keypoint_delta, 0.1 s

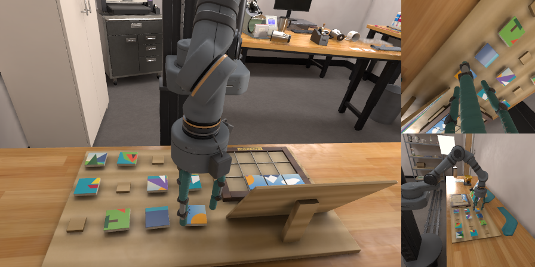R 19 426 351, 0 100 1, -100 0 -9, 72. Base. Camera 483, 5 56 83, 100 -8 0

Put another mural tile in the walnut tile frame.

R500502499499499498499499498
